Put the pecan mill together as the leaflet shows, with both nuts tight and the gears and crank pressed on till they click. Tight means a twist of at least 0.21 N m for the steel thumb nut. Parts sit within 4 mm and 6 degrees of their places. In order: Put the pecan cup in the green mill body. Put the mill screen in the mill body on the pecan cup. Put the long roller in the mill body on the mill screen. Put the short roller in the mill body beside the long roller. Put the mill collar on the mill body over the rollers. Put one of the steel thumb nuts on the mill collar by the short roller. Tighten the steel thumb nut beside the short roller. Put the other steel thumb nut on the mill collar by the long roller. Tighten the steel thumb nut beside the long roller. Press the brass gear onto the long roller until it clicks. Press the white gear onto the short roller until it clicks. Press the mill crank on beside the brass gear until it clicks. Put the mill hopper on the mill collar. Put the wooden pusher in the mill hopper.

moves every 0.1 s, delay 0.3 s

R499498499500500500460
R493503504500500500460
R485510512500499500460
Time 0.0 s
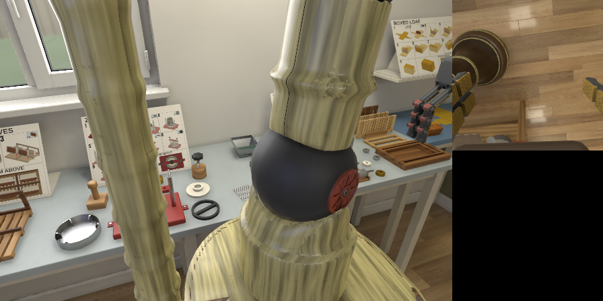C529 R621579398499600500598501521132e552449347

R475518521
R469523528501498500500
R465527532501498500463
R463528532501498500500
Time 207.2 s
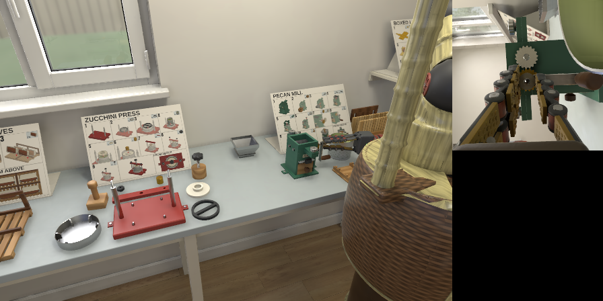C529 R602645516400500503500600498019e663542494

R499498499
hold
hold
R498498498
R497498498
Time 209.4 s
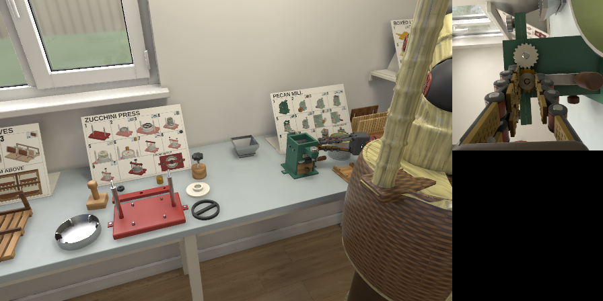C529 R597645515400500503500600498019e659541495

hold
hold
R503498500500501500514
hold
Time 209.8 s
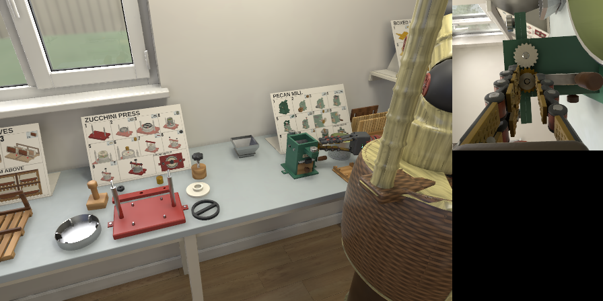C529 R597645515400500502500600498019e660541495

hold
hold
hold
hold
hold
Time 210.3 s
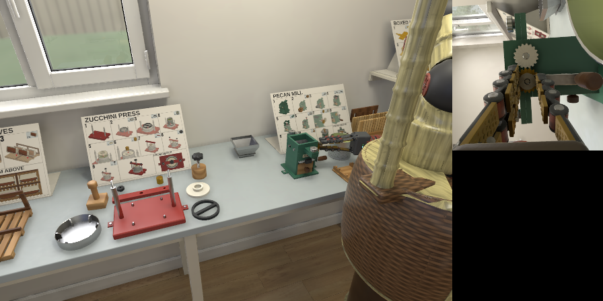C529 R598645515400500503500600498024e660541494

hold
hold
hold
R512495498501500499500
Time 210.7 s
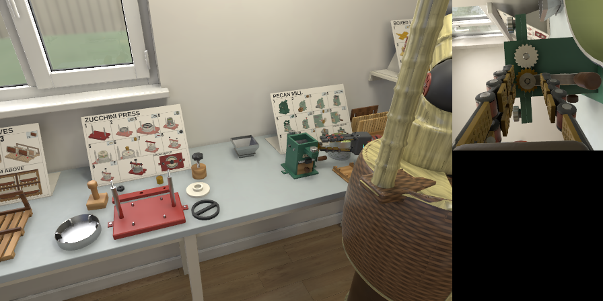C529 R598645515400500503500600498034e661541494

R523489497501500497540
R521471498501500493540
R508454498501499488540
R499443499502499484540
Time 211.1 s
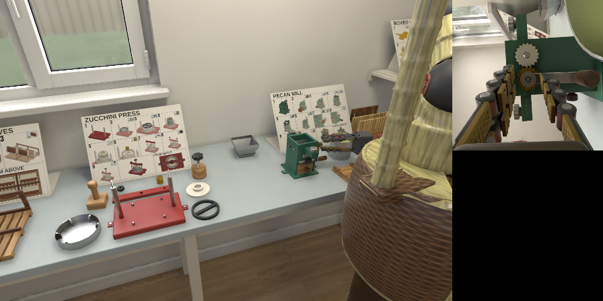C529 R601644515400501503501600498034e662541494

R495442499502499483540
R489445503503498483540
R480451508502498482540
R467465514502498481540
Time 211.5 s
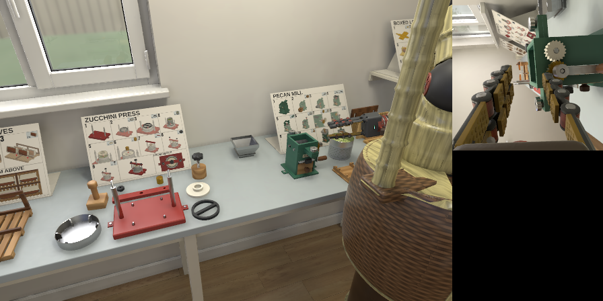C529 R605626515402518504518598501043e662516487

R456479518502498481540
R449492520502497483540
R447498522502498484540
R447502522502498485540
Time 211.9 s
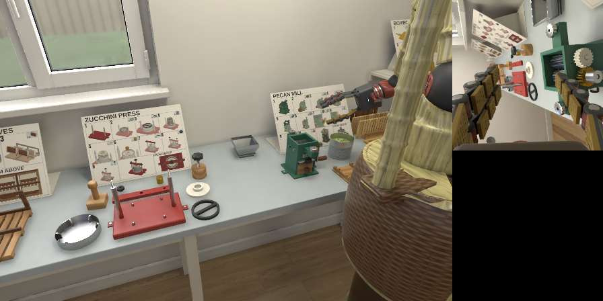C529 R596609519410543503543590505078e648486475

R448501523502498485500
R448502522502498485500
R447502522502499485500
R447502521502499485500
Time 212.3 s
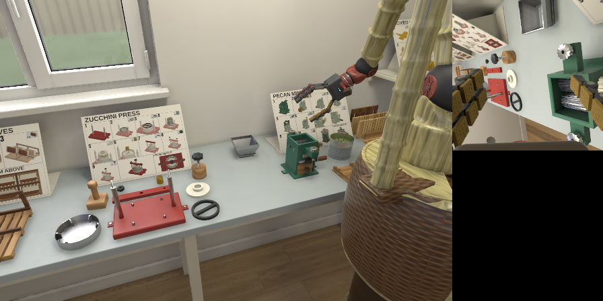C529 R574610528422563501563577509113e629477471

R448502522502498484500
R448502523502498484500
R448503523502498485500
R449503522501497485500
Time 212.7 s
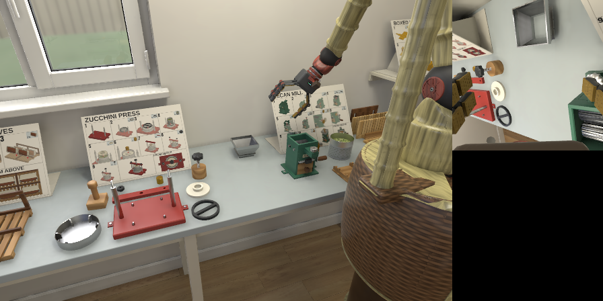C529 R552611537438578501578561512131e611475471

R450505521501497485500
R454513520502497483500
R460525517501497482500
R473538512501497482500
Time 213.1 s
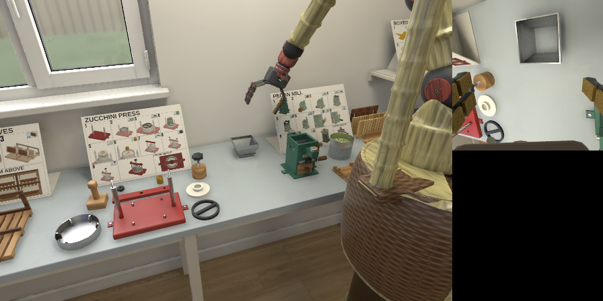C529 R530613546458591500589542517131e594478474

R486549506501497483500
R497553501501498485500
R503550499500498487500
R504541499500498491500
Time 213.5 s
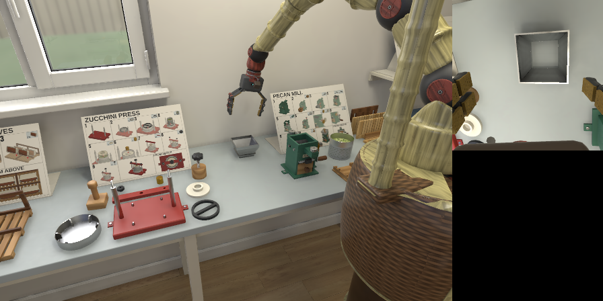C529 R514626553482598499596517521131e575491480

R504531498501499495500
R502517498501500498500
hold
hold
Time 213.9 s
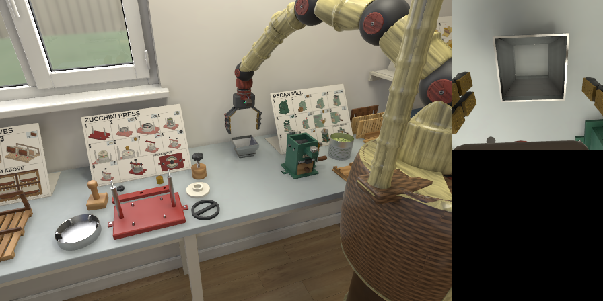C529 R514645553499600499597501524131e565509485

hold
hold
hold
R502499499
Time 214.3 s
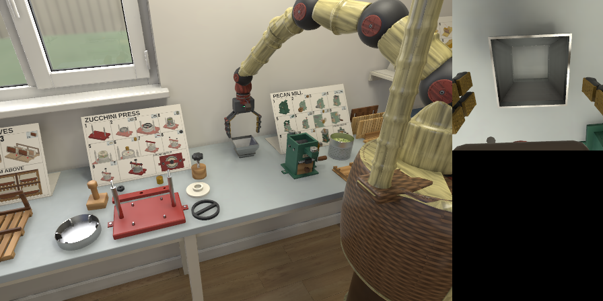C529 R514648553500600500597500524131e564513485

R503498499
R504498499
hold
hold
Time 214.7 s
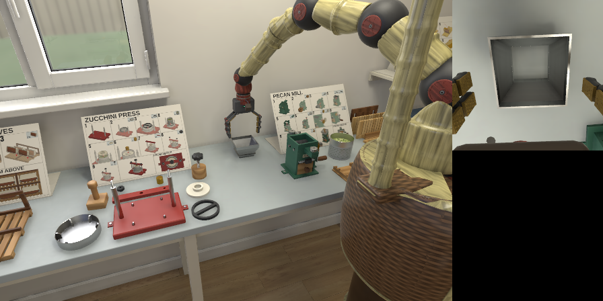C529 R514649553500600500597500524131e564513485

hold
R502506499
R504514500
R504518499
R502515500
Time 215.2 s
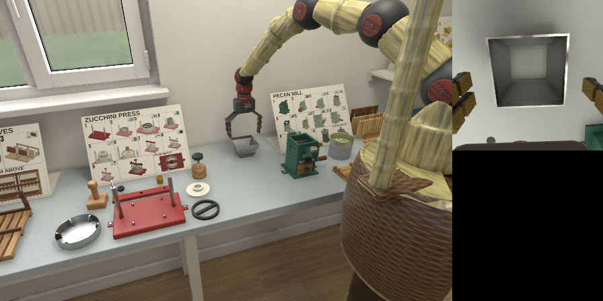C529 R515649553500600500597500524131e564512486

R501514499
R502512499501500500500
R501507499
hold
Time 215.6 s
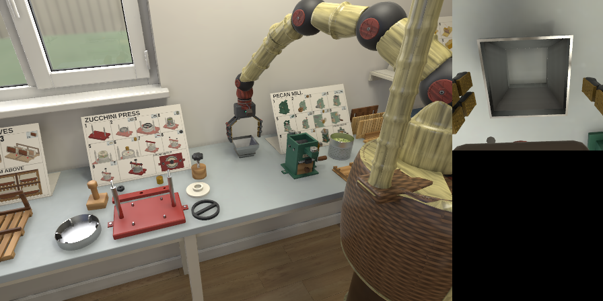C529 R516656553500600499597500524131e563517487

hold
R502497499500500500471
hold
hold
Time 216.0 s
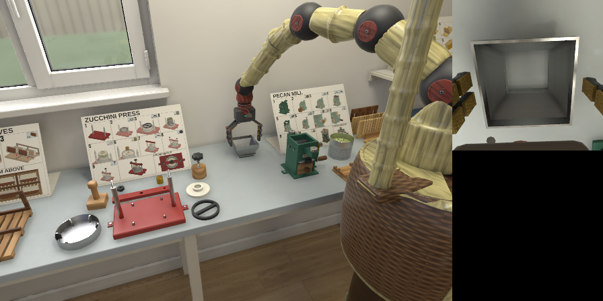C529 R516660553500600500597500524131e563520488

hold
hold
hold
hold
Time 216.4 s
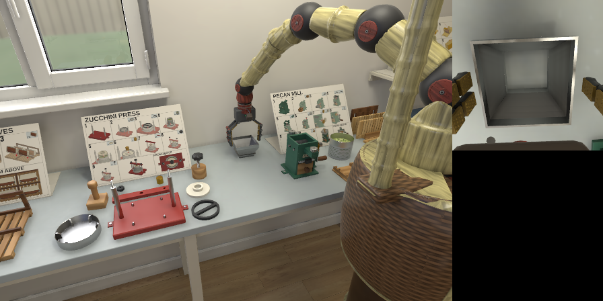C529 R516660553500600500597500524130e563520488

hold
hold
hold
hold
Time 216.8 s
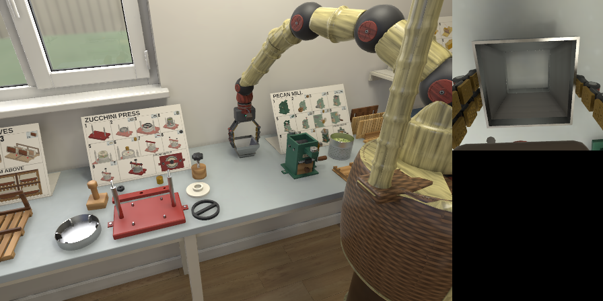C529 R516659553500600500597500524111e563520488

hold
R501484499
R501469499
R501452500
R502446498500499500500
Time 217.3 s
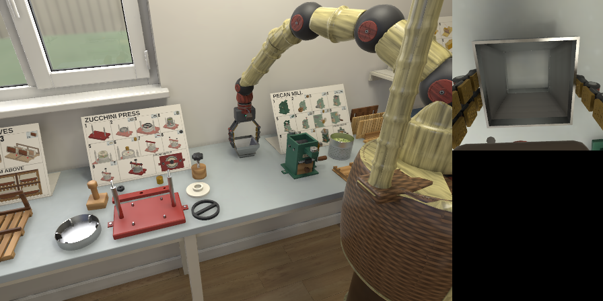C529 R516659553501600500597499524111e563520488

R501442498
R501442498500499500500
R505443497
R511445493499499500500
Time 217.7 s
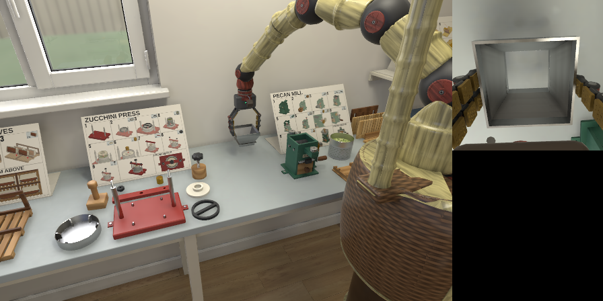C529 R516641553500600501597500525111e565508484

R522454485
R533464476499499499500
R541479470
R544489468500499500500
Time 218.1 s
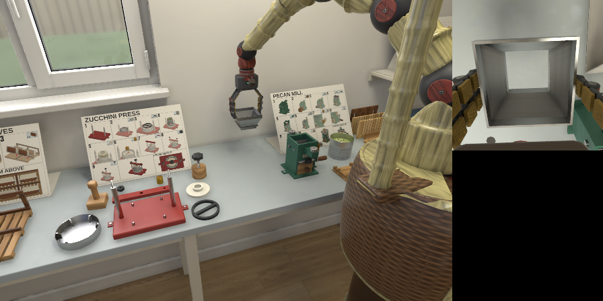C529 R518619551500600501596500526111e570493479

R546498467499499500500
R546499467499499499500
R546499468499499499500
R545499467
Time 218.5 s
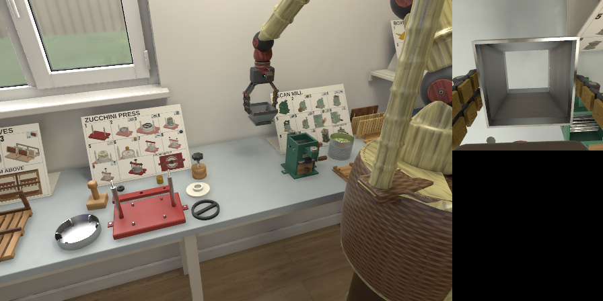C529 R535612540499600501596500528111e580478470

R546499467
R546499467499499499500
R543499469
R538501472
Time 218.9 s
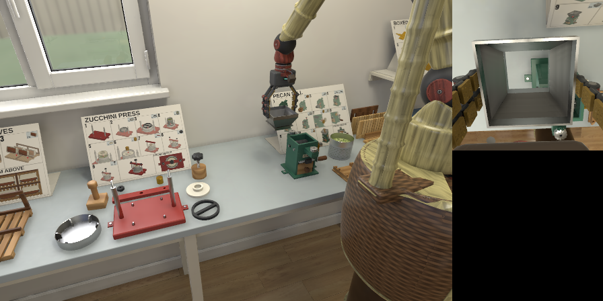C529 R554613527499600500596500529111e590468463

R528506480
R518511487
R508509494500499499500
hold
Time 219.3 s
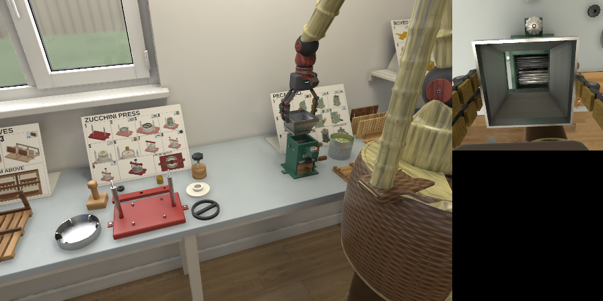C529 R571614515500600500595500530111e599462456

hold
hold
hold
hold
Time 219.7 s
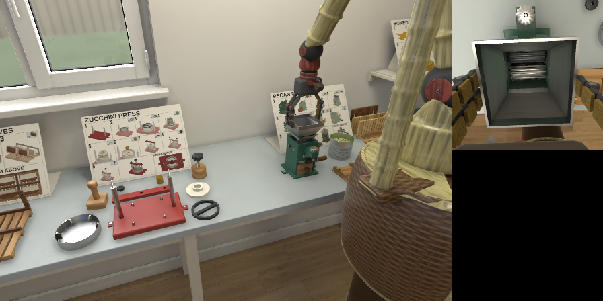C529 R573617514501600500595499530111e599463456

R502502498
R503507497501501501500
R502510497
R502509498
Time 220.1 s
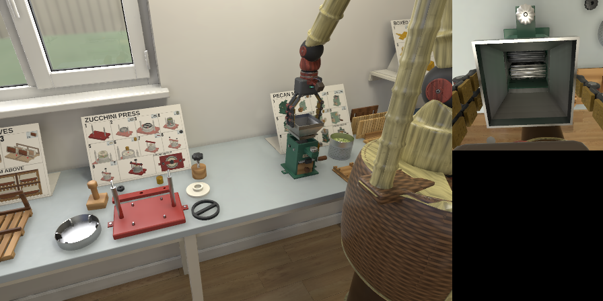C529 R573617513501600500595499530111e600462456

R501508499
R501508499
R501505499
hold
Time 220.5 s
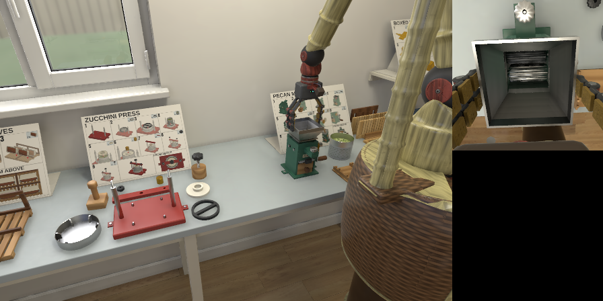C529 R574621513500600501596500530111e599464458

hold
R501499499500500500521
hold
hold
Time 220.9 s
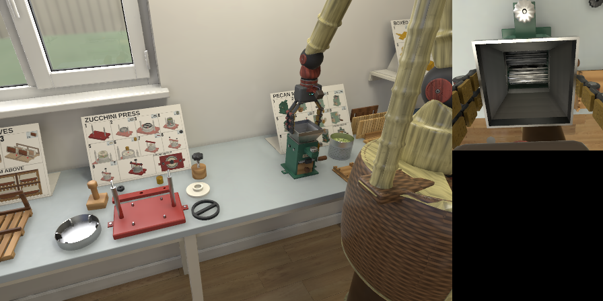C529 R574624513500600500596500530111e598466460

hold
Re497497508
hold
hold
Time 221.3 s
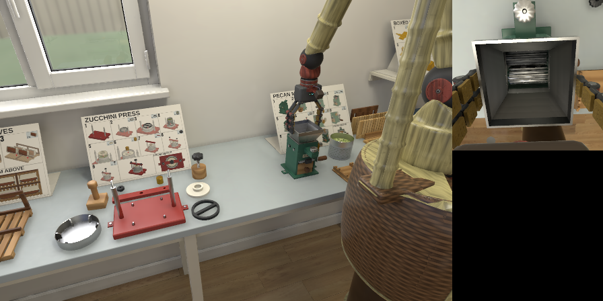C529 R574624513500600500596500530111e598466460

R502498499
R502498499
hold
hold
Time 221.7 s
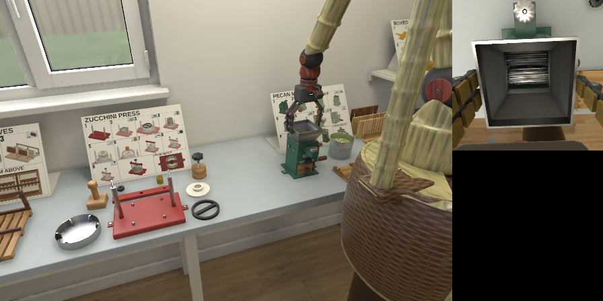C529 R574624513500600500596500530118e598465461

hold
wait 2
R501487499
R501476499501500501460e504488491
R502464499501500501460e507483484
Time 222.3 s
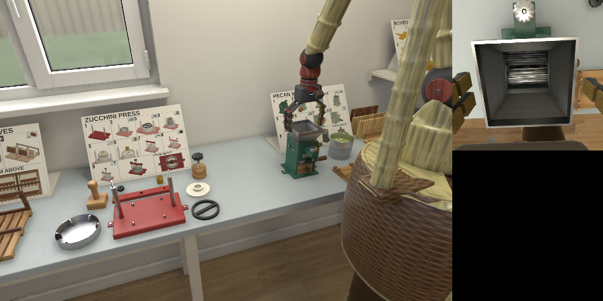C529 R574624513500600500596500530132e598465461

R502460498500500500460e508482482
R502461498
R501465499499501500500
R501473499499501500460
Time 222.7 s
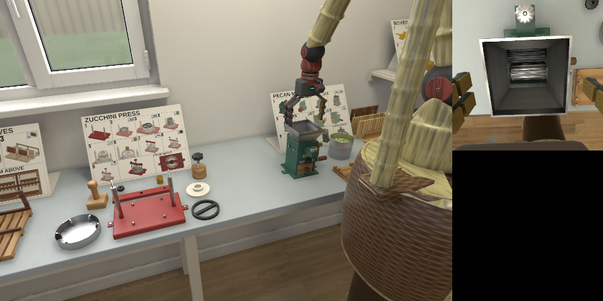C529 R574616513499600501596500530132e600460456

R501479500499501500460
R501487500500500500460
R501494499500500500460
R501498499500500500460
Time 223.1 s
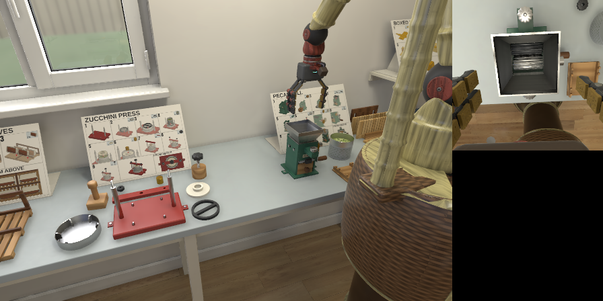C529 R574602512499600501596500529116e604454448

R501499499500500500463
hold
hold
hold
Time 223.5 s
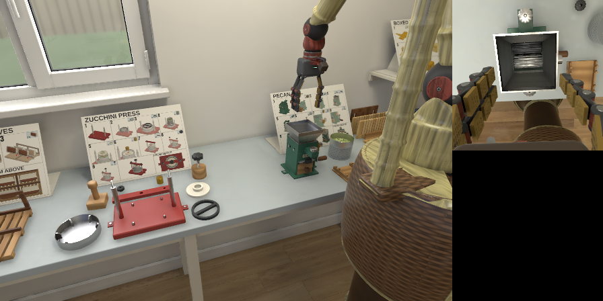C529 R574599513500600501596500529079e605453446

R502498499
hold
hold
B500504500
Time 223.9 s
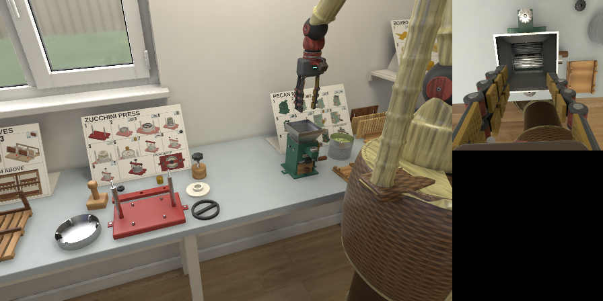C529 R574599513500600501596500529051e605453446

B499512500
B498521500
B497529500
B497537500
B496544500
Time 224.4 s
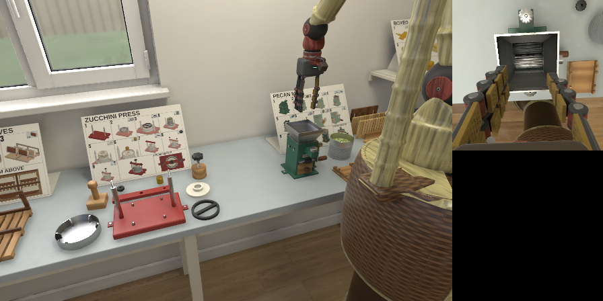C529 R573599512499600501596501529051e603453445

B496549501
B495554501
B495557501
B495559500
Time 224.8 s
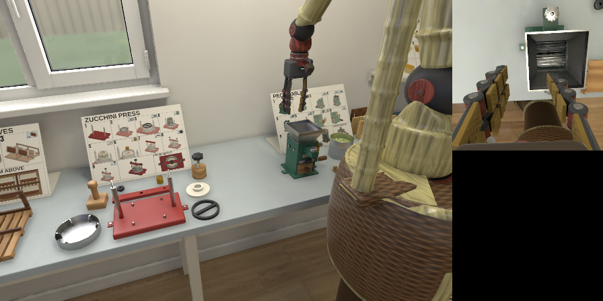C529 R558599508499600501596500529051e589453441

B495559500
B495559500
B495556501
B495552501
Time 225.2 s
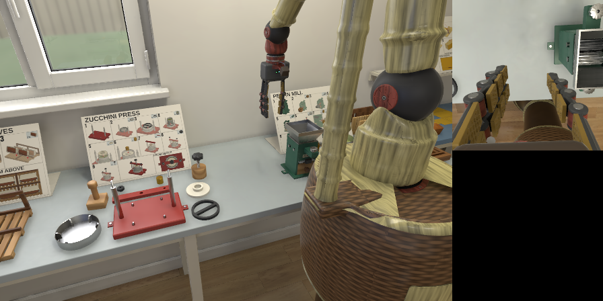C529 R536599501500600501596500529051e567453434

B496547500
B497541500
B497533500
B497525500
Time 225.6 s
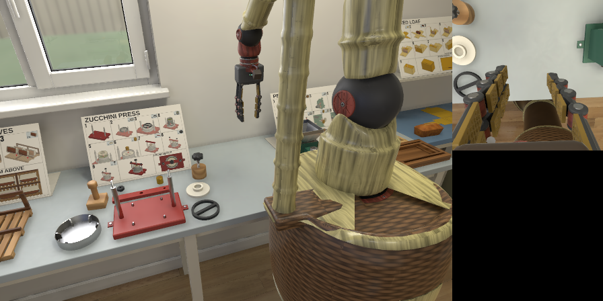C529 R513599493500600501596500529051e545453427

B498516500
B500507500
hold
hold
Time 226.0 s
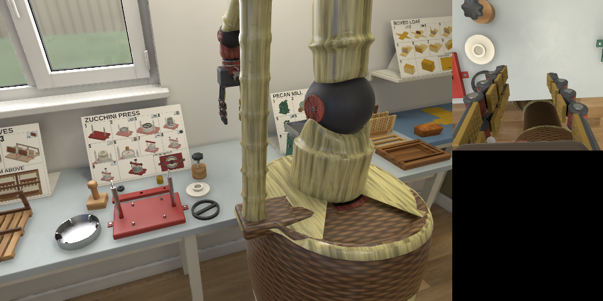C529 R500599489500600501596500529051e531453423

hold
hold
hold
hold
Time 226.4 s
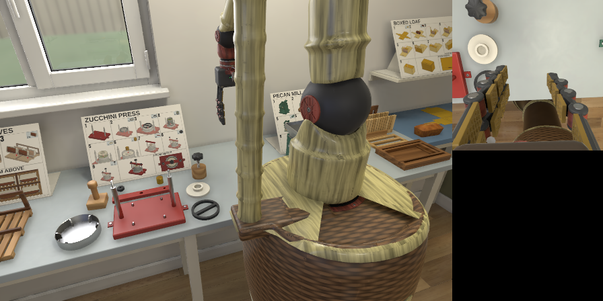C529 R499599489499600501596500529051e530453422

hold
hold
R488502497
R472506494500501500500
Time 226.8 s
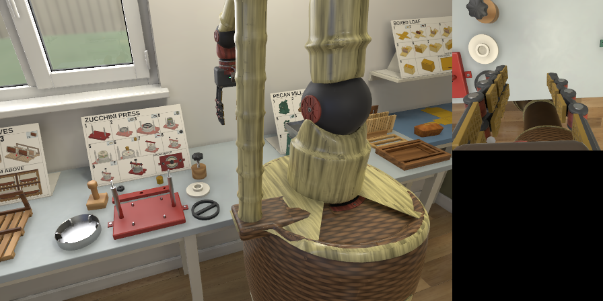C529 R498599489500600501596500529051e529453422

R458510491
R451512490500501500500
R448512490500501501500
R448512490500501501500
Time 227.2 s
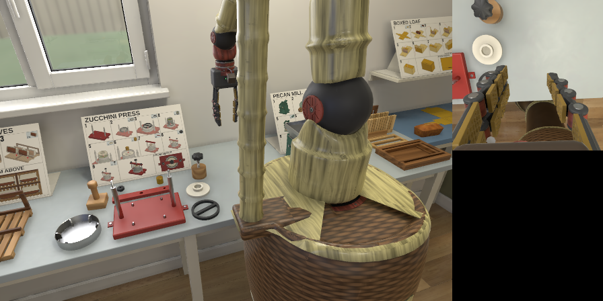C529 R493600488500600501596500529051e526454423

R449512490500502501500
R448512490
R448512490500501502500
R447511490500501502500
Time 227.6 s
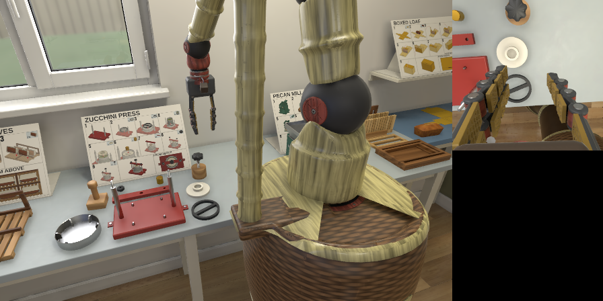C529 R472606483501600501596499527051e514459425

R447512490500502502500
R448512490
R448512490500501501500
R448511490500501501500
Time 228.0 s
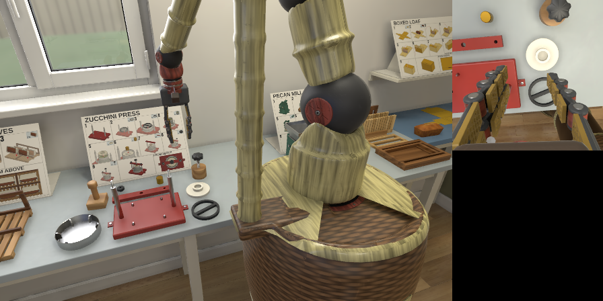C529 R450612479501600501597499525051e501466427

R447512490500502501500
R448512490
R448512490500501502500
R448511491500501502500
